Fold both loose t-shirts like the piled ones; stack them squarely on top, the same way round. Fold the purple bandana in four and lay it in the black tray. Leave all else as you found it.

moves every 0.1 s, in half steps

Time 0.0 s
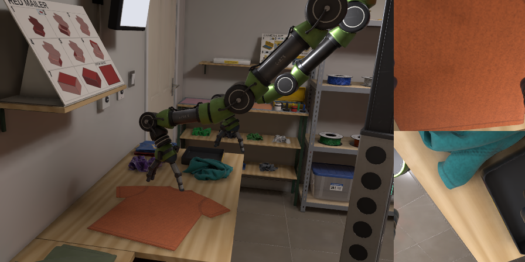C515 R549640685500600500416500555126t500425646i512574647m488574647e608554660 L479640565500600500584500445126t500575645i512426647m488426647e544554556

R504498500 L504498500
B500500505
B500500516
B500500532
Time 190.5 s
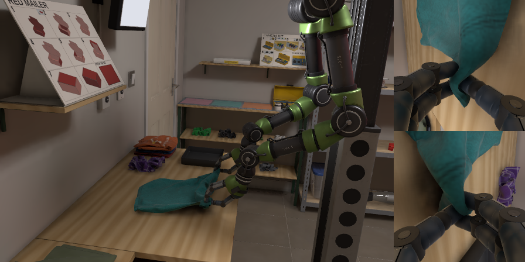C515 R534653640420559512442419509000t500497645i512507648m488500645e641563653 L521653558420559513558581491000t500505645i512491646m488492647e625562527

R494484502 L490486502
R488474504 L480476501500500502500
R480464505502500504500 L474468503500500504500
R474454509502500506500 L466460503
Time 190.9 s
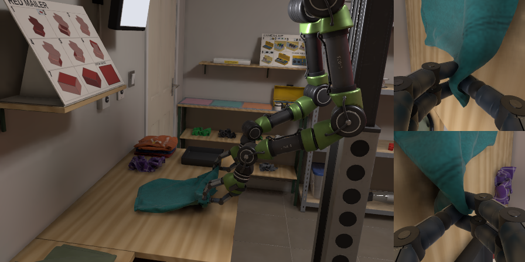C515 R532650640420558512443419509000t500497645i512507648m488500645e641563653 L519650559420558513557581491000t500505645i512491646m488492647e625562527

R470448511502500506500 L460454505502498506500
R466444511502500506500 L456450505502498506500
R464442511502500506500 L456452505502500506500
R462442511502500508500 L454450507500500506500
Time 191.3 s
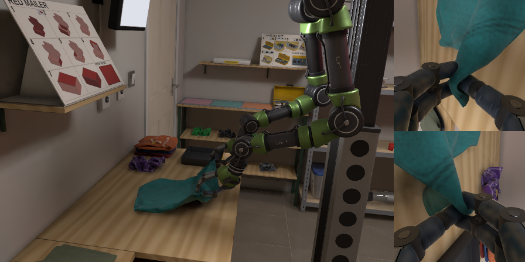C515 R527641642418555513445417508000t500497645i512507648m488500645e641563652 L512643560418556513555583492000t500505645i512491646m488492647e623563529

R462442511502502508500 L454452507500500506500
R462442511502500508500 L454452507500500508500
R460442511502500508500 L456454507502500508500
R460444511 L456454507502500508500
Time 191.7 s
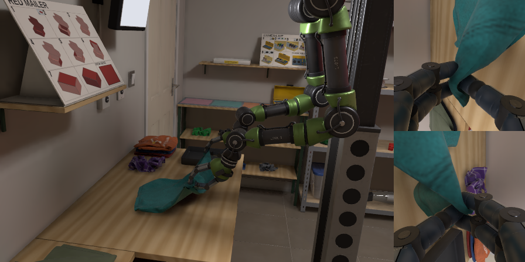C515 R520632644416552513449415508000t500497645i512507648m488500645e640563650 L505635561416553513552585492000t500505645i512491646m488492647e621564530

R460444511502500508500 L456456507502500508500
R460446511 L456456509
R458444511502500508500 L456456509502500508500
R458446511500500508500 L456456509
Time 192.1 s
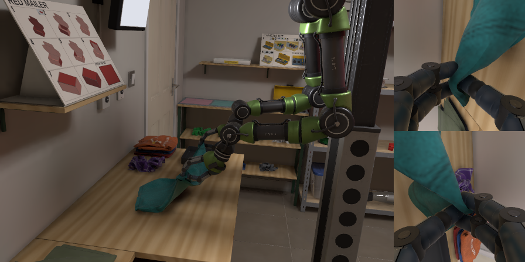C515 R514624645414549513452413507000t500497645i512507648m488500645e637564649 L497628562414549513549587492000t500505645i512491646m488492647e617565531

R458446511500500508500 L458458509502500508500
R458446513502502508500 L458458509500500508500
R456446513502502508500 L456458509500500508500
R456446511502500508500 L456460509500500508500
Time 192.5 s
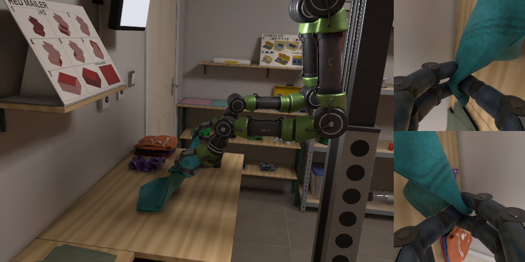C515 R507615647412545514455411507000t500497645i512507648m488500645e633565648 L490622563412546514545589493000t500505645i512491646m488492647e613566533

R456448511 L456460509502500506500
R454448511502500506500 L456460509502500506500
R454450513500500506500 L456460509502500506500
R452450511500500508500 L454460509502500508500
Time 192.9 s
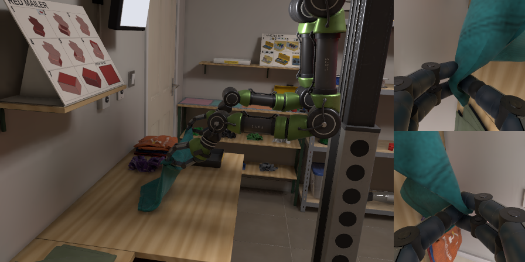C515 R499607649410542514458409506000t500497645i512507648m488500645e628566647 L483616565411543514542590494000t500505645i512491646m488492647e608566534

R452450511 L454460509
R452450511502500506500 L454460511500500506500
R452452513502500506500 L454460511500500506500
R452452513502500506500 L454460511500500506500
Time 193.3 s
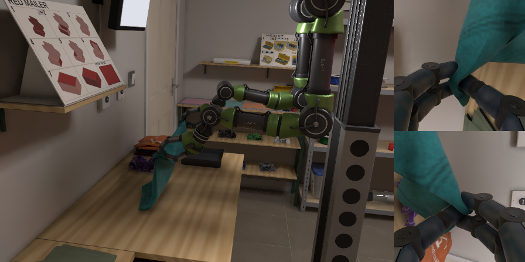C515 R491600651409539514461408506000t500497645i512507648m488500645e621567647 L475609566409540514539592494000t500505645i512491646m488492647e602567536

R452452511502500506500 L454462511502500506500
R452452511 L454460509502500506500
R450452511500500506500 L456462509
R448454511500500506500 L454460511500500506500
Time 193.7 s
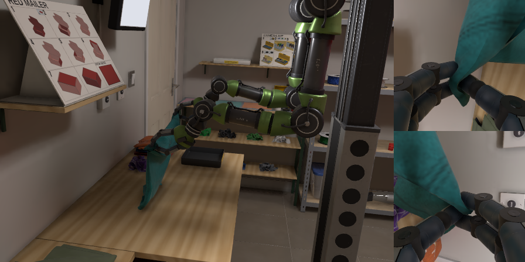C515 R483592653408537514464407505000t500497645i512507648m488500645e614567646 L468604568408537514536593494000t500505645i512491646m488492647e596567538

R448456511 L454462511
R446456511502500506500 L452462511500500506500
R446458513 L450464511
R446460513502500504500 L450466511502500504500
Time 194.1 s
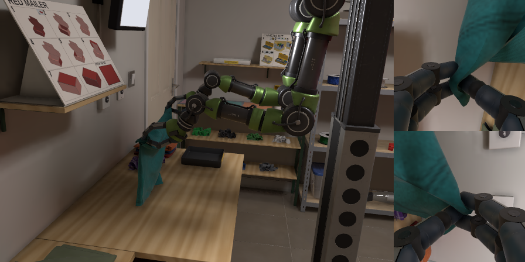C515 R474586654407534514467406505000t500497645i512507648m488500645e605566646 L460598570407535514534594494000t500505645i512491646m488492647e589566540

R444462512500500504500 L448468511502500506500
R444464512500500506500 L446470511
R442466512500500506500 L444472512500500506500
R442468512502500506500 L442472512500500506500
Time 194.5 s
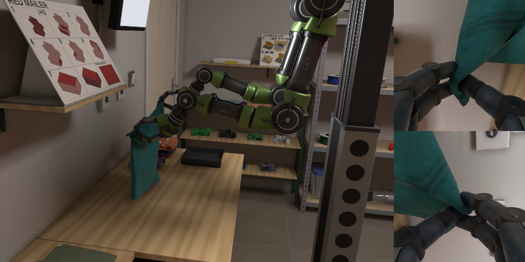C515 R465580656406531514469405505000t500497645i512507648m488500645e596565647 L451593571406532515532595495000t500505645i512491646m488492647e581565542

R440470512502500506500 L442476512500500506500
R438472512 L442478512502500506500
R438476512500500506500 L440478512
R438478512 L438478512502500504500
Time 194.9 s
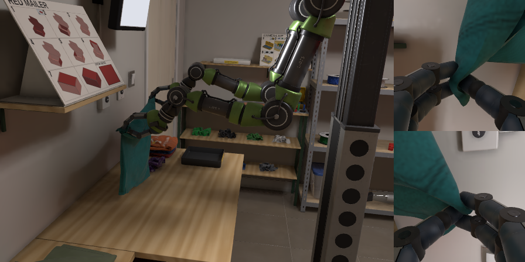C515 R455576658405529515472404504000t500497645i512507648m488500645e587563647 L441590574405529515529596495000t500505645i512491646m488492647e573563544

R438478514500500506500 L438480512500500504500
R436478514 L436482512500500506500
R438480514502500504500 L436484512
R442484512502500504500 L440486512502500504500
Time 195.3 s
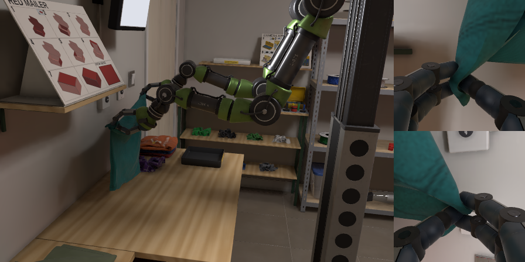C515 R444573661405526515474404504000t500497645i512507648m488500645e578559648 L431587576405527515526596496000t500505645i512491646m488492647e563560546

R448486511502500504500 L448488511502500504500
R460490509500500504500 L458490509
R470492505 L470492507
R484494504 L484494504500500502500
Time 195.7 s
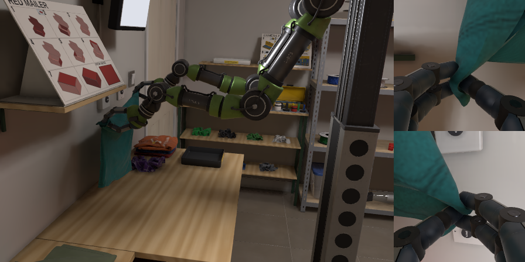C515 R436572662404524515476403504000t500497645i512507648m488500645e571556649 L423586577404525515525597496000t500505645i512491646m488492647e556557548

L494496502
hold
R502496500
L502498500
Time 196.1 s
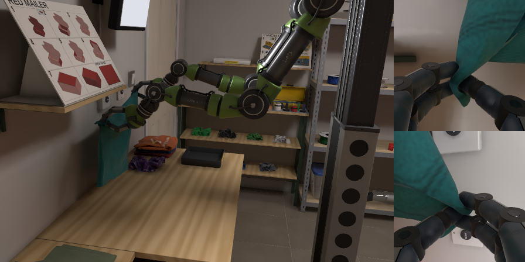C515 R435571662404524515476403504000t500497645i512507648m488500645e570556649 L422586577404524515524597496000t500505645i512491646m488492647e555556548

hold
hold
hold
hold
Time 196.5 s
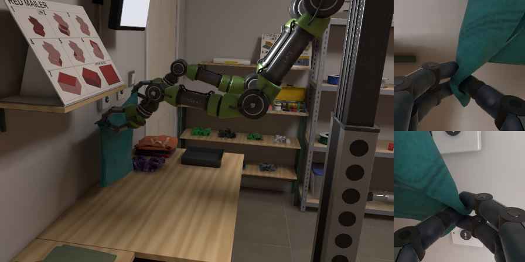C515 R435571662404524515476403504000t500497645i512507648m488500645e570556649 L421586578404524515524597496000t500505645i512491646m488492647e555556548

hold
hold
hold
hold
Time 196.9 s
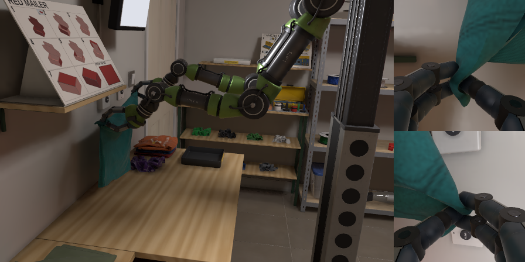C515 R435571662404524515476403504000t500497645i512507648m488500645e570556649 L421586577404524515524597496000t500505645i512491646m488492647e555556548

hold
hold
hold
hold
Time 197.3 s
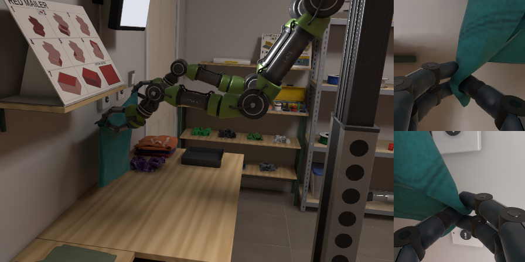C515 R435571662404524515476403504000t500497645i512507648m488500645e570556649 L421586577404524515524597496000t500505645i512491646m488492647e555556548

hold
hold
hold
hold
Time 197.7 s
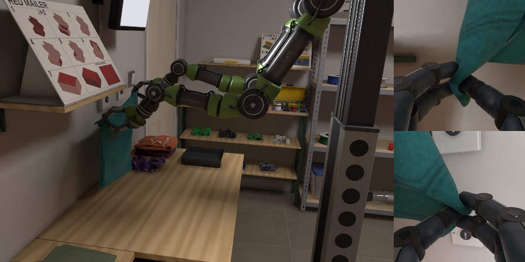C515 R435571662404524515476403504000t500497645i512507648m488500645e570556649 L421586577404524515524597496000t500505645i512491646m488492647e555556548

hold
hold
hold
hold
